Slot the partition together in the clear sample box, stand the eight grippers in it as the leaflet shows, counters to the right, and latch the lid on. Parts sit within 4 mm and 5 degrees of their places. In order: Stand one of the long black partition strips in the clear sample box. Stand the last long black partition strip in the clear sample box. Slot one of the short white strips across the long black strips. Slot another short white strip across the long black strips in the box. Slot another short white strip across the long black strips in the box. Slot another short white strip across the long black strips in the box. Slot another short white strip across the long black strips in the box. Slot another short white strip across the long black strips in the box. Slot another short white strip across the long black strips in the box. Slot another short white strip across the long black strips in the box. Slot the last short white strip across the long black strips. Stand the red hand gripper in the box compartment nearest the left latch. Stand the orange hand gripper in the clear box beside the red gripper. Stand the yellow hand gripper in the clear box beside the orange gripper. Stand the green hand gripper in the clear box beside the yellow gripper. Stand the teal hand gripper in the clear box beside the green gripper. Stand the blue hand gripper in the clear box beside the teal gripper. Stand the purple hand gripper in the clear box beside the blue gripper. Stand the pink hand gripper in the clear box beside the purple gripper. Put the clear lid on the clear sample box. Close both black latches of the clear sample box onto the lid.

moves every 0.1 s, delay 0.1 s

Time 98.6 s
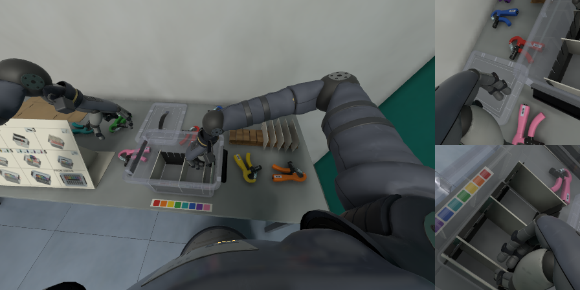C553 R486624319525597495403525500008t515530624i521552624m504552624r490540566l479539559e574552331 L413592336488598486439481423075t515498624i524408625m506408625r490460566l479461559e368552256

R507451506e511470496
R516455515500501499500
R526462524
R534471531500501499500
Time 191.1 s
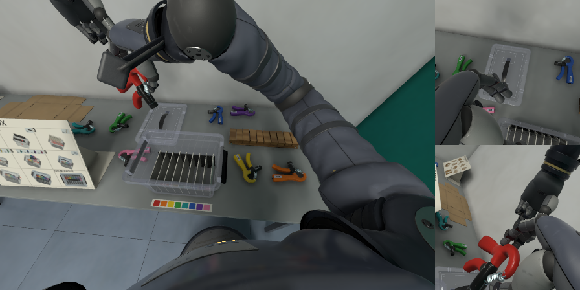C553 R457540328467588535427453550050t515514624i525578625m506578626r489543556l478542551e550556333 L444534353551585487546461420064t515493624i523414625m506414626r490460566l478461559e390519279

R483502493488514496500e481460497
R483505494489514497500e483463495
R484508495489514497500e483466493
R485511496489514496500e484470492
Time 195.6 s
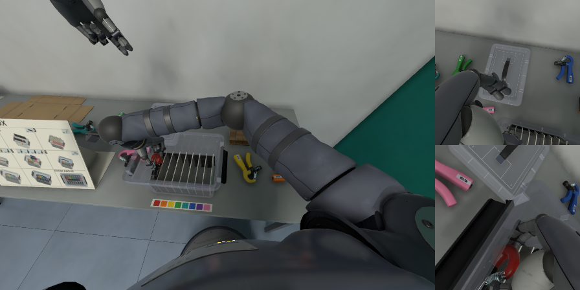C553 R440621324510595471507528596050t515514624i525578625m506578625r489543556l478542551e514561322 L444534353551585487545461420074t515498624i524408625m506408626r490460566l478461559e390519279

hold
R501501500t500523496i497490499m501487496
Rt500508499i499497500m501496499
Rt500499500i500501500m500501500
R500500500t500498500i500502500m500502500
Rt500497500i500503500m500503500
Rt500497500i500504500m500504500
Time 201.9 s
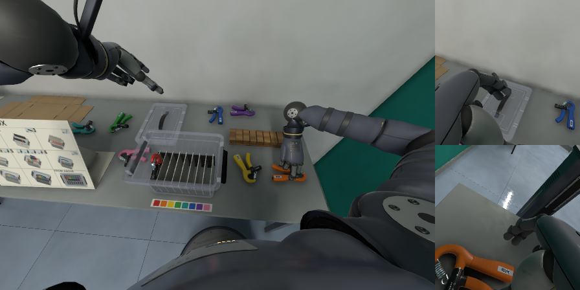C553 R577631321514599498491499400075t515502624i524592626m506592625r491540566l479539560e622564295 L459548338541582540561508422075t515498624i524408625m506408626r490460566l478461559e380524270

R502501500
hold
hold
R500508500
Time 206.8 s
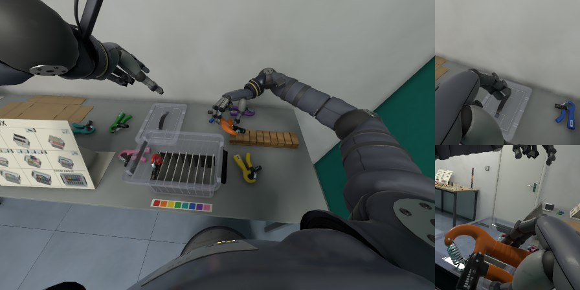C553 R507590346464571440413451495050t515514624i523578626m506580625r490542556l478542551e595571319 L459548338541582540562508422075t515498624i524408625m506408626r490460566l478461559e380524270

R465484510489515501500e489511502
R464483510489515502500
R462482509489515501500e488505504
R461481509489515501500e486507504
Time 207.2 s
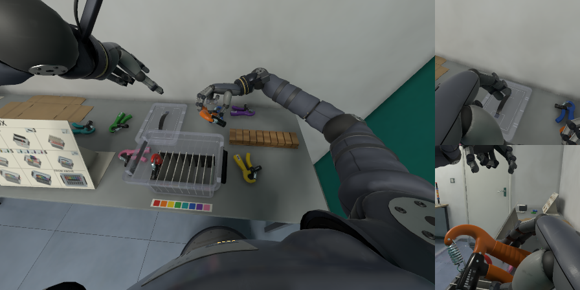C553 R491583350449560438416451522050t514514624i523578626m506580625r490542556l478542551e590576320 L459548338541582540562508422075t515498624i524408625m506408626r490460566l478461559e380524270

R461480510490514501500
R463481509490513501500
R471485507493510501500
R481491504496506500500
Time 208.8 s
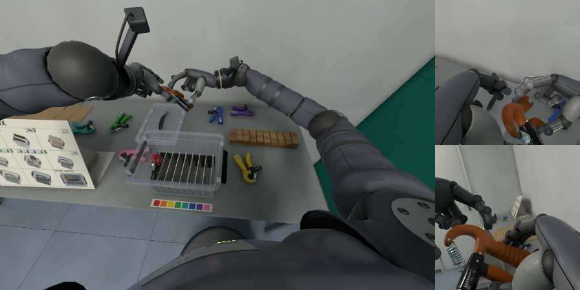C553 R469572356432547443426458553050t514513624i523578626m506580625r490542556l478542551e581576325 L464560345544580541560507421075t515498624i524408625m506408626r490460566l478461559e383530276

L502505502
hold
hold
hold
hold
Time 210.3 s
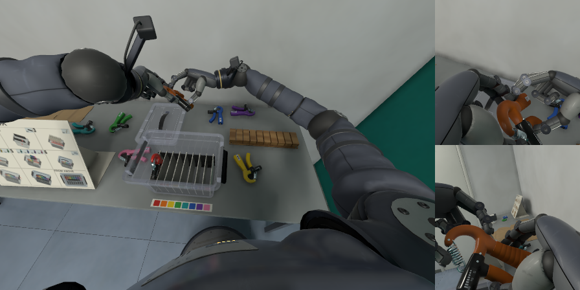C553 R469572356432547443427458553050t514513624i523577625m506580625r490542556l478542551e581576325 L465562345544580541560507421053t515489625i524421626m506421626r490460564l479461558e383530277

Lt502469493i498516497m500516495r500500497l501499497
Lt502471494
Lm500517496r500500497
Lr500500497l500500498
Rt501510499i500495500m500495499
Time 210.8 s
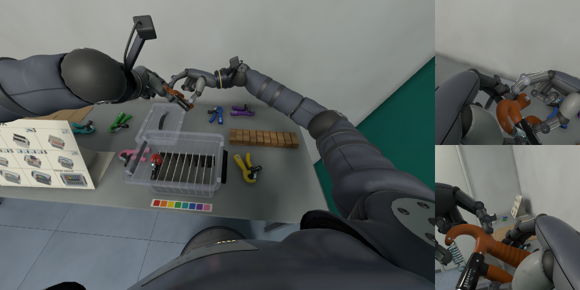C553 R469572356432547443427458553051t515513624i523578625m506580625r490543556l478542551e581576325 L465561345545579541560507421051t515487624i524422625m506420625r490460560l479460554e383530277

Rt500501500i500500501m500499500
Rt500499500i500502500m500501500 Lr499499498l500499498
Rt500497500i500502500m500502500
Rt500496500i500503499m500504500
Rt501495500i500506500m500506500r500499502l500499501
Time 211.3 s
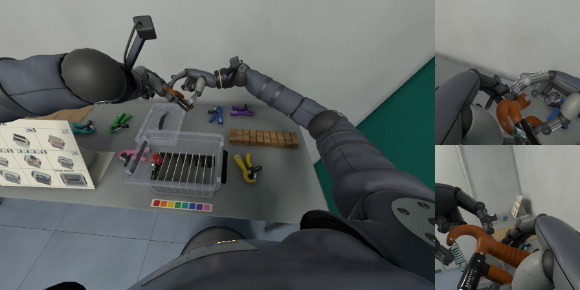C553 R469572356432547443426458553056t514511624i523580625m506582625r490543556l478542551e581576325 L465562345544580541561507421051t515487624i524422625m506420626r490459557l479459552e383530277

Rm500504500r500500504l501497503 Lr500498499l500499499
Rt500498500r500499504l500499504
Rr500498507l500499503
Rt500501500l500499506
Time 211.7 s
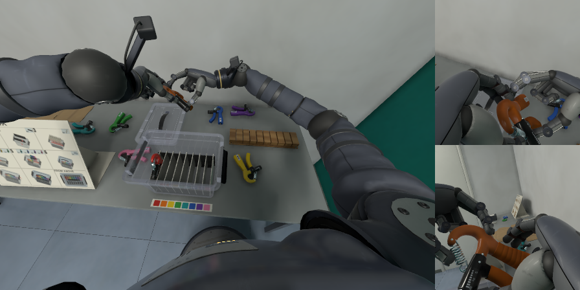C553 R469572356432547443426458553065t515506624i523586625m506586625r490542560l478540554e581576325 L465562345544580541561507421051t515487624i524422625m506420626r490458556l478458551e383530277

R503498502i501500500 L499499498499501501500
R509494507r500500502 L497497495498503502500
R516491512 L493495490496506504500
R522489515501499499500r500500501 L490494485493509506500
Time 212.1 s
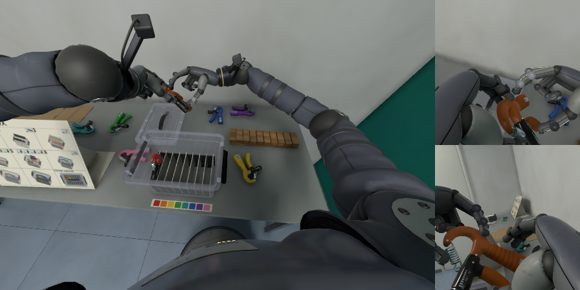C553 R471570358432547443426458553064t515507624i524586625m506586625r490540565l478539559e581575324 L464561344544582538558507419051t515487624i524422625m506420626r490457556l478458551e383530276

R529495513503497497500e511489499 L488495483492511507500
R538506508506495495500e516490497 L487496483491512508500
R544514504509493493500e519492494 L488497483491512508500
R545518501511492492500 L490497484491513508500
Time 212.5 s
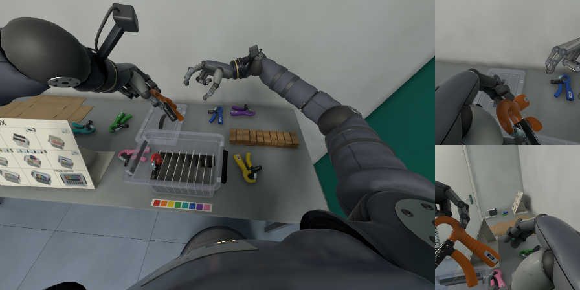C553 R488571363440556443420459544064t515507624i524586625m506586625r490540566l478539559e588570323 L458559335538591518541501409051t515487624i524422625m506420626r490457556l478458551e378527268

R544521498511491491500 L491500485491513509500
R540524494511490490500 L490503487491513509500
R536526491512490490500 L491505488491513508500
R534529489512490491500 L491507488491513508500
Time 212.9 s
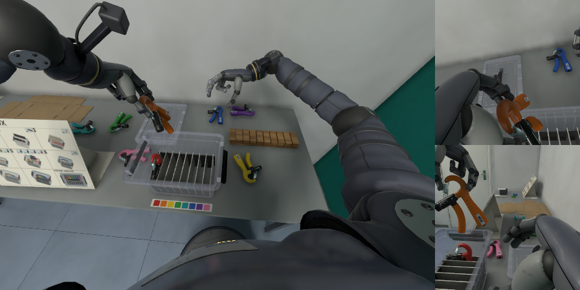C553 R505581362454571447411464528064t515507624i524586625m506586625r490540566l478539559e593569321 L454560329529596501525493403051t515487624i524422625m506420626r490457556l478458551e376527265

R531530487512489491500 L492509489492513509500
R529530485512489491500e516496490 L493511490492513509500e501498500
R527531483512490491500 L494513491492513508500
R526532482512490491500 L496515492492513508500
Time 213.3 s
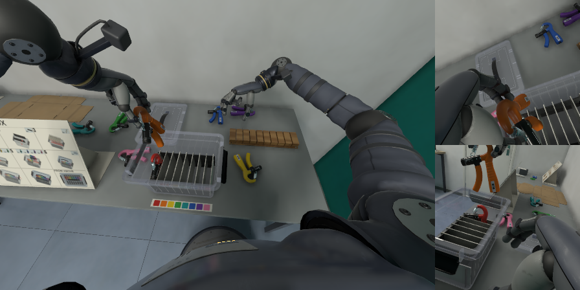C553 R519595356472585455404473508064t515507624i524586625m506586625r490540566l478539559e601569316 L450565324515598484507483402051t515487624i524422625m506420626r490457556l478458551e376527265

R524535480512489492500 L497520494492512508500
R522536478512489492500 L499525497493510507500
R518538475511490492500 L500530499496507504500
R513540473511491493500 L500535499499503502500
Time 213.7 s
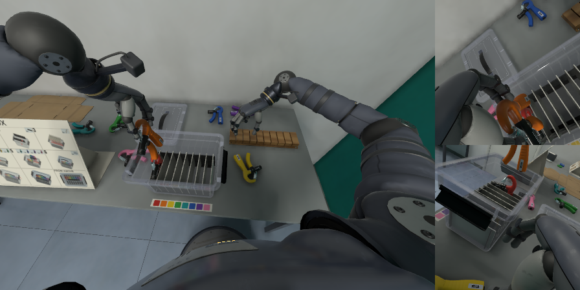C553 R531613346492595471402487487064t515507624i524586625m506586625r490540566l478539559e610570308 L448576321500596472492472404051t515487624i524422625m506420626r490457556l478458551e377530268

R508539472511491494500e513501486 L499538499e498514502
R504537472510492495500 L499538500e498515502
R502530477507494496500 L500533500t503470493e497514501
R501521484505496497500 L500524500
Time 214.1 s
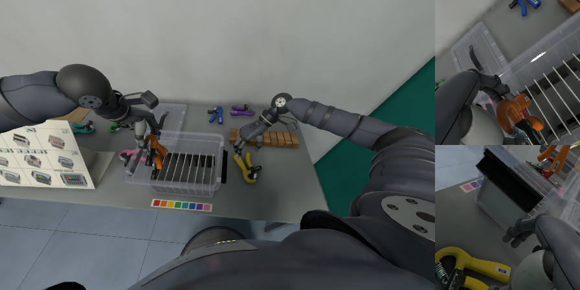C553 R533628336501599483403497475064t515507624i524586625m506586625r490540566l478539559e614571304 L448591321499596471492472404051t515487624i524422625m506420626r490457556l478458551e377535270

R500511492 L500514500
R500504496501499500500
hold
hold
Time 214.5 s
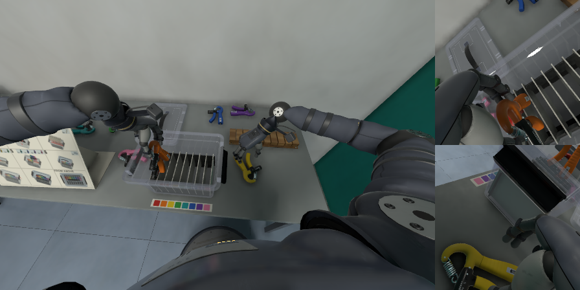C553 R534632333504599487404500472064t515507624i524586625m506586625r490540566l478539559e615572302 L448597321499596472492472404051t515486624i524422625m506420626r490457556l478458551e376539270

hold
hold
R500509501t500496500i500504500m500504500 L498504499501500500500
R500518501500499499500t500494500i500506500m500505500 L497509498502501501500
R499524501t500495500m500505500 L498514498
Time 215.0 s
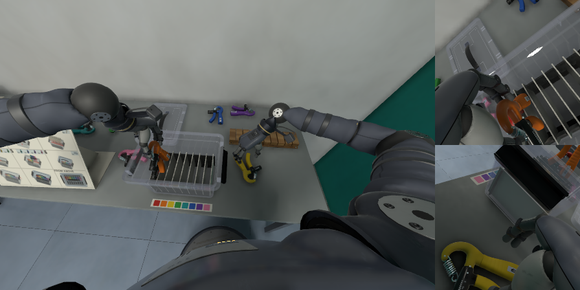C553 R534636333504599487404500471070t515505624i524589625m506589625r490540566l478539559e614573302 L447598321499596473492473404051t515486624i524422625m506420626r490457556l478458551e376540269

R499526502 L499516500
R500525500 L500518501
R500521500500499500500 L501519502
R500516500 L501520503499500500500
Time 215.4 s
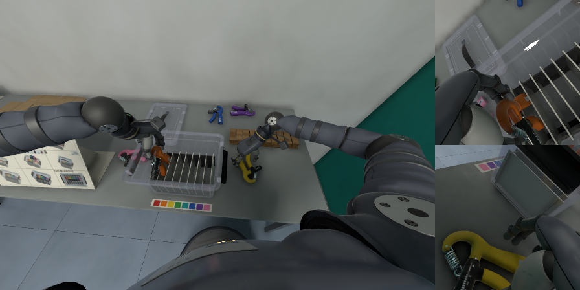C553 R533646333505599487404500470075t515502624i524592625m506592625r490540566l478539559e612578303 L447606321498596473491473404051t515486624i524422625m506420626r490457556l478458551e376544270

R500511500500500500500 L500520503
R500506500 L500519503e504505505
R500502499 L501519503e502506504
L501516503500500500500
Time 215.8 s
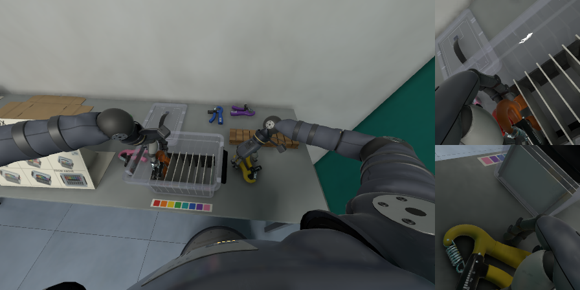C553 R533650333504599486404500471074t515502624i524592625m506592625r490540566l478539559e611579303 L448614322498596472491472404051t515486624i524422625m506420626r490457556l478458551e377547271

L501514501499500501500
L500512501
L500510502
L500505501
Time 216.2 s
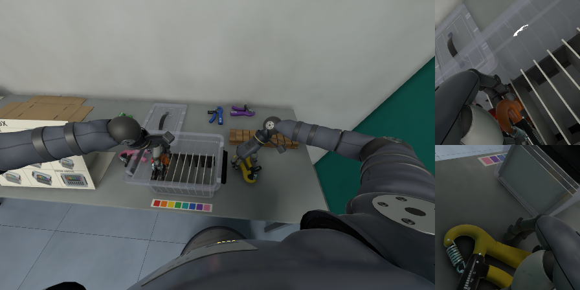C553 R533650333504599487404500471075t515502624i524592625m506592625r490540566l478539559e611579302 L448622323498596471492471405051t515486624i524422625m506420626r490457556l478458551e378551273

hold
hold
Rt500509500i500492500m500492500 L500500500t501485498i498508499m501509498
Rt500513500i500488500m500488500 Lt500501500i500501500m500501500
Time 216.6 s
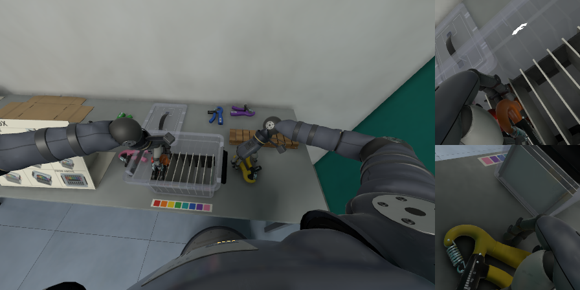C553 R533650333504599487404500471074t515502624i524591625m506592625r490540566l478539559e611579303 L448622323498596471492471405051t515486624i524422625m506420626r490457556l478458551e378551273

Ri500488500m500488500 Lt500501500i500498500m500498500
Rt500511500i500488500m500488500 Lt500502500i500497500m500497500
Rt500497500i500488500m500499500 Lt500502500i500496500m500495500
Rt501505500i499498500m500498500 Lt500507500i500492500m500492500r500501502l500501501
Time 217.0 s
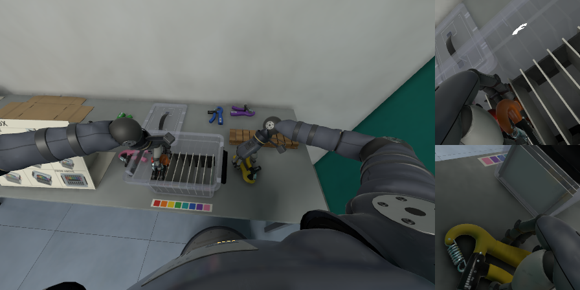C553 R533650333504599487404500470053t515511625i524578626m506581626r490540566l478539559e611579303 L448622323498596472492471405057t515490624i524418625m506417626r490457556l478458551e378551274

Rt501514498i499498499m500496498r500500497l501501498 Lt500511500i500489500m500489500r500503503l501502505
Rt502523497i499497499m500493498 Lt500508500i499492500m500493499r500502506l500501504
Rt501520497i499494499l501501497 Lt500504500r500501504l501502504
Rt501520497i499489498m500489498r500500497 Lr500500503l500501504
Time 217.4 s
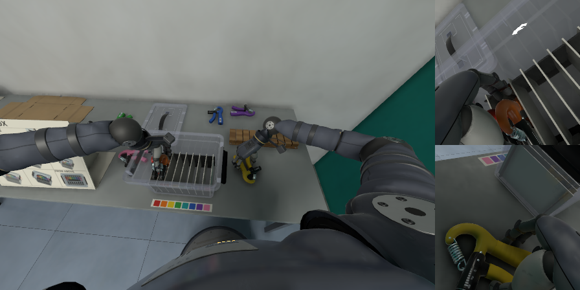C553 R533650333505599487404500470051t515514624i524579625m506581625r490540563l479540557e611579303 L448622323498596471492471405076t515499624i524409625m506408626r490460560l478460555e378551273

R500495500t501519497l500500498 L500495500r500500502l501501504
R500487500r500500497l500500498 L500487500t500499500r500500502
R500478501499501501500i499490499r500500497l500500498 L500476500r500500502
R500471503497504502500 L501466499r500500502l500500501
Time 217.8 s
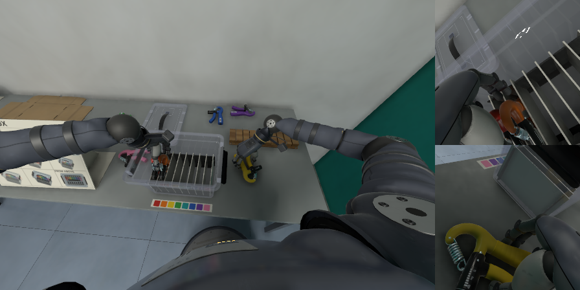C553 R533645333504599486404500471051t515514624i524578625m506580625r491540560l479540554e612578302 L448616323498596472492472405075t515498624i524409625m506408625r490460564l479461559e378548273

R500465505494508504500m500491499r500501497l500501498 L502459500501499499500r500500502e498479496
R500461507492511506500 L504455501501498497500r500500502e498478495
R500460508490512507500 L510453503502495494500e499480496
R499462509490513507500t500520497r499501499l500501498 L517454505505492490500
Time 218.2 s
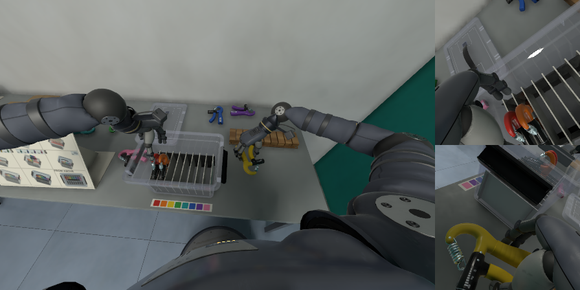C553 R533630335495597477402491484051t515514624i524578625m507580625r491541557l479541553e615574301 L449599324502596473493473404075t515498624i524409625m506408625r490460566l479461559e377541272

R496466508490514508500 L521457507506491487500
R494468507490514508500e505492497 L522461507507490486500
R492470507490513508500m499490498r500501499e505492497 L522465507507489486500
R491471507490513508500 L523467507507489486500
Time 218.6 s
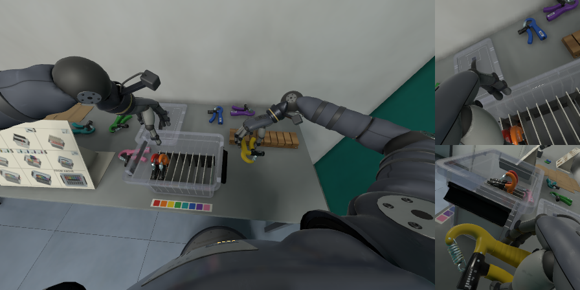C553 R530615338478591465402479506051t514514624i524578625m507580625r490542557l478542551e617570299 L459581327523596484503483401075t515498624i524409625m506408625r490460566l479461559e377536271

R490473506491513508500 L526469507508489487500
R489474505491514508500 L528472506508489487500
R488475505491514508500 L530473505509489487500e511491511
R487475506491513508500 L533474505509488488500e515487515
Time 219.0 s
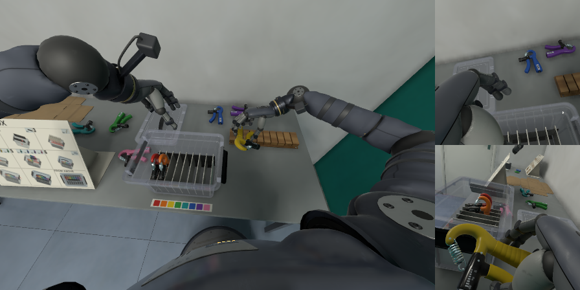C553 R525603341460582460409470529051t514514624i524578625m506580625r490542556l478542551e619568298 L471568331543590501517493402075t515498624i524409625m506408625r490460566l479461559e380533274

R487475506491513509500 L536476503509489489500
R487475505491513509500 L538478503509490490500
R487475505491513509500 L534481502507491491500
R486474505491514509500 L524487501505494494500
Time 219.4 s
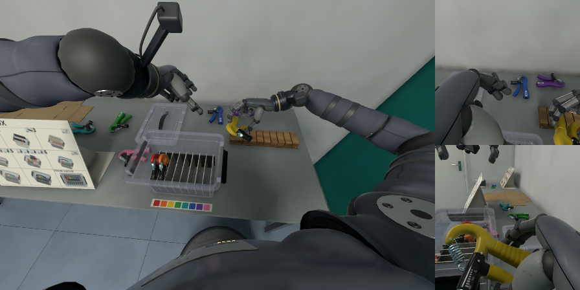C553 R518590344440568459423464553051t514514624i523578625m506580625r490542556l478542551e621567296 L489556333556580522534502406075t515498624i524409625m506408625r490460566l479461559e391527284

R485473505491513508500 L513493500503497497500
R484473505492512508500 L504497500
R486478504494510507500
R491485503495507505500
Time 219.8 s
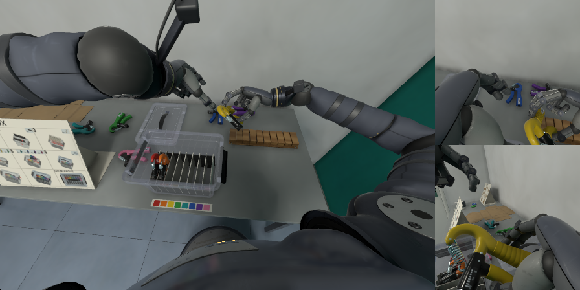C553 R512580346426557463437463569051t514514624i523578625m506580625r490542556l478542551e622566295 L493554333557578525536503407075t515498624i524409625m506408625r490460566l479461559e395526287

R496491502497504503500e500496501
Re500496501
hold
R499500500t503520497r500501500
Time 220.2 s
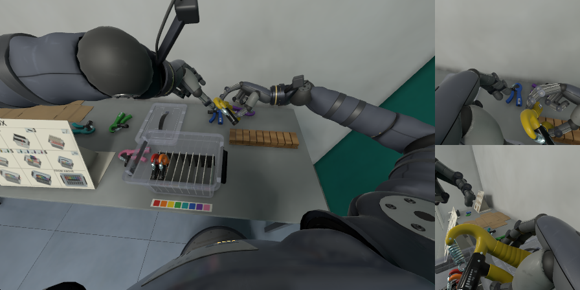C553 R510577347423553465442463573051t514514624i523578625m506580625r490542556l478542551e622565296 L493554333557578525536503407075t515498624i524409625m506408625r490460566l479461559e395526286

hold
hold
L505506502500500499500
L511512505
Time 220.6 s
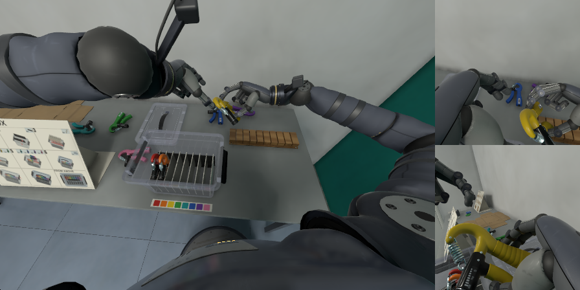C553 R510577347423553465442463573051t515514624i523578625m506580625r490543556l478542551e622565296 L493554334558578525536503407075t515498624i524409625m506408625r490460566l479461559e395526286

L514517507
L514518507e512506511
L514518506e511505510
L512516504
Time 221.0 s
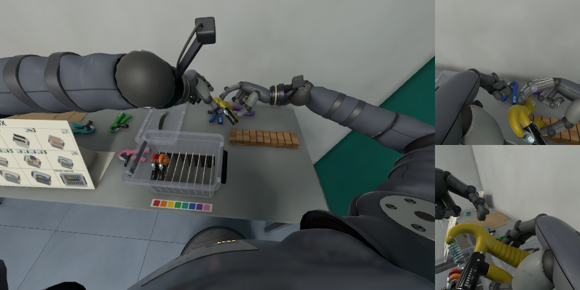C553 R510577347423553465442463573051t515514624i523578625m506580625r490543556l478542551e622565296 L499562336558577525536503407075t515498624i524409625m506408625r490460566l479461559e399529291

L509512503
Rt501520497 L507509503
hold
hold
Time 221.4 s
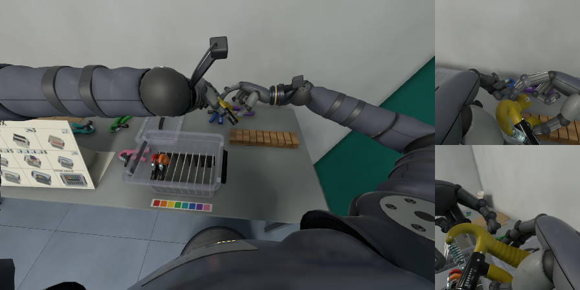C553 R510577347423553465442463573051t515514624i523578625m506580625r490543556l478542551e622565296 L503567338558577525536503407075t515498624i524409625m506408625r490460566l479461559e403531294

hold
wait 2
Lt500492500i500509500m500509500
Lt500488500i500512500m500512500
Lt500488500i500512500m500512500
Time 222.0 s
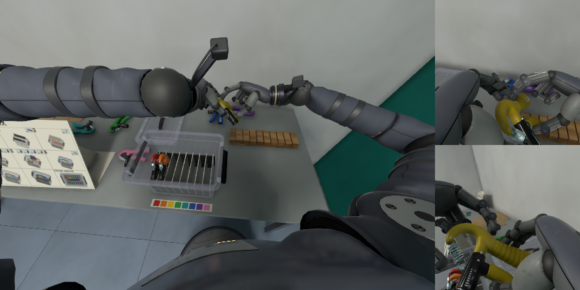C553 R510577347423553465442463573051t515514624i523578625m506580625r490543556l478542551e622565296 L503567338558577525536503407062t515492624i524416625m506415625r490460566l479461559e404532294

Lt500489500i500512500m501512500
Lt500502500i500505500
Lt501491499m500503499r500500499l500500499
Lt501478497i499507499m500507498r500500497l501500498
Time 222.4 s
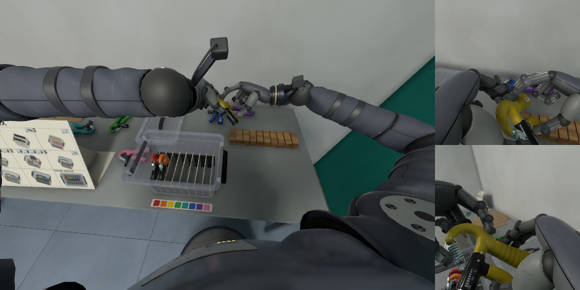C553 R510577347423553465442463573051t514514624i523578625m506580625r490543556l478542551e622565296 L503567338558577525536503407055t515491625i524422626m506421626r490460566l479461559e404532294

Lt502467494i499511498m499510497l501500497
Lt502470495m500512497r500500497
Lt502469494i498516497m500516496r500500497l501500497
L500500500r500500497
Lr500500497l500500498
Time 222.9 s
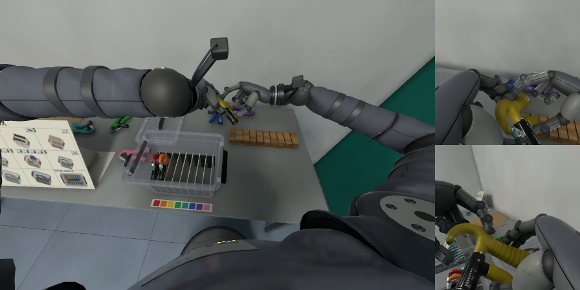C553 R510577347423553465442463573051t515514624i523578625m506580625r490543556l478542551e622565296 L503567338558577525536503407051t515488624i524423625m506420625r490460561l479461555e404532294

Rt500520497i500491499 Li498514498r500500497l500500498
Rt500510499i500495500m500495499
Rt501500500i499500500m500499500 Lr500499498l500499498
Rt500498500i500501500m500501500
Rt500498500i500503500m500503500
Rt500497500i500504500m500504500 Lt503469493r499499499l500499499
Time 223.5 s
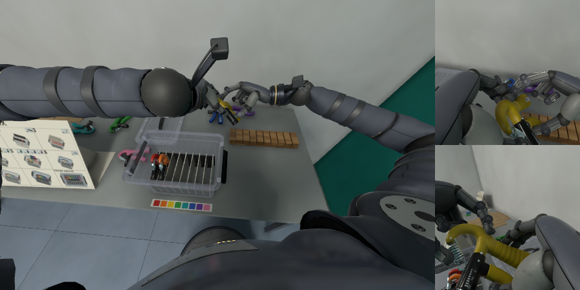C553 R510577347423553465442463573054t514511624i523579626m505581626r490543556l478542551e622565296 L503567338558577525536503407051t515488625i525423626m506420625r490460558l479460552e404532294

Rt501495500i500506500m500506500r500499502l500499501
Rt501496500m500503500r500500504l501497503
Rt501498500m501502500r500499504l501498505 Lr500499499l500499499
Rr500497504
